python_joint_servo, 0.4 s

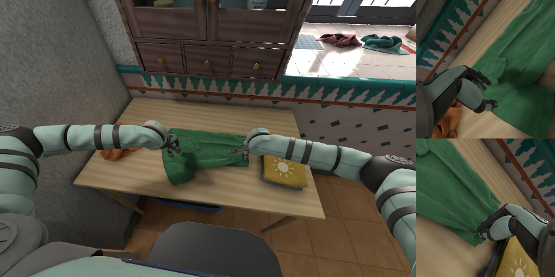R joints 60 40 -76 97 64 -83 101, 475 -98 843, -20 0 -98, 98 0 -20, 0, tips 11 34 105, 18 40 105, 3 41 105. L joints 55 64 -72 119 63 -80 100, 431 208 889, -16 0 -99, -99 0 16, 34, tips 10 -15 103, 20 -62 107, 2 -62 106. Torso joints 304. Base. Head 8 48. Camera 105 12 1427, 61 9 -79, 14 -99 -1
right.servo_j([1.053, 0.689, -1.319, 1.689, 1.120, -1.455, 1.768])
right.gripper.move(0.000)
right.move_thumb(0.011, 0.034, 0.105)
right.move_index(0.018, 0.040, 0.105)
right.move_middle(0.003, 0.041, 0.105)
left.servo_j([0.962, 1.111, -1.264, 2.073, 1.103, -1.401, 1.747])
left.gripper.move(0.034)
left.move_thumb(0.010, -0.015, 0.103)
left.move_index(0.020, -0.062, 0.107)
left.move_middle(0.002, -0.062, 0.106)
torso.move(0.304)
base.move(0.000, 0.000, 0.000)
head.move(0.139, 0.839)

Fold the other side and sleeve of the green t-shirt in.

right.move_thumb(0.017, 0.066, 0.087)
right.move_index(0.015, 0.020, 0.094)
right.move_middle(0.004, 0.030, 0.099)
left.servo_j([0.852, 1.102, -1.289, 2.184, 0.910, -1.458, 1.890])
left.gripper.move(0.038)
left.move_thumb(0.011, -0.014, 0.104)
left.move_index(0.019, -0.064, 0.106)
left.move_middle(0.002, -0.064, 0.106)
